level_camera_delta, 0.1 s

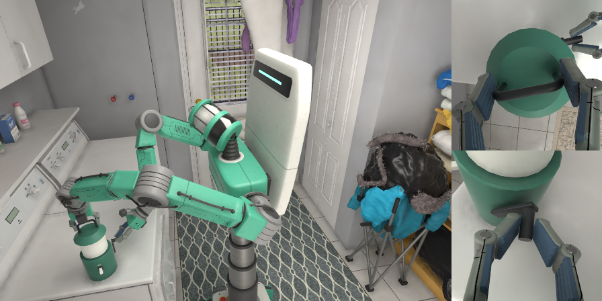R -493 891 888, -70 62 -36, -45 0 89, 15. L -563 749 822, -16 94 30, 89 1 45, 65. Base. Camera 998, -2 48 88, 100 4 0

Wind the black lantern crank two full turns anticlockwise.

R508489481499500500498 L499507499500500499490 B500500500
